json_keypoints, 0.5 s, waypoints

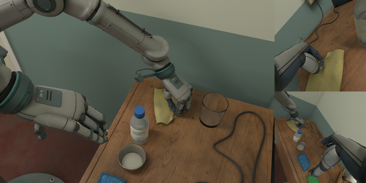R 499 -1 291, 0 0 -100, 91 41 0, 93, tips 15 -10 122, 21 103 119, 4 105 123, -13 105 119, -28 101 98. L 671 321 14, 5 -1 -100, -90 44 -5, 0, tips 17 -45 118, 21 -58 122, 4 -58 122, -13 -55 120, -27 -57 107. Camera 694 -234 709, -18 64 -74, 96 27 -1
{"right": {"points": [498.5, -0.6, 411.0, 447.1, -23.8, 290.9, 550.2, 22.8, 291.0], "thumb": [14.8, -9.7, 122.0], "index": [21.3, 103.4, 119.1], "middle": [3.9, 105.1, 122.9], "ring": [-12.6, 105.4, 119.5], "little": [-28.4, 101.5, 98.4]}, "left": {"points": [664.8, 321.5, 133.5, 661.6, 325.1, 13.2, 679.5, 316.3, 14.1], "thumb": [16.7, -44.6, 118.2], "index": [21.4, -58.2, 121.9], "middle": [4.0, -58.3, 121.8], "ring": [-12.5, -54.9, 119.6], "little": [-27.3, -56.8, 107.5]}}

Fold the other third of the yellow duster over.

{"right": {"points": [499.2, -0.1, 410.8, 447.6, -23.4, 290.8, 550.7, 23.2, 290.8]}, "left": {"points": [664.4, 323.6, 141.8, 660.4, 327.2, 21.5, 678.4, 318.4, 22.3], "thumb": [17.6, -54.8, 114.7], "index": [20.9, -49.3, 118.9], "middle": [4.0, -53.7, 120.8], "ring": [-12.5, -53.7, 119.6], "little": [-27.3, -55.5, 107.6]}}
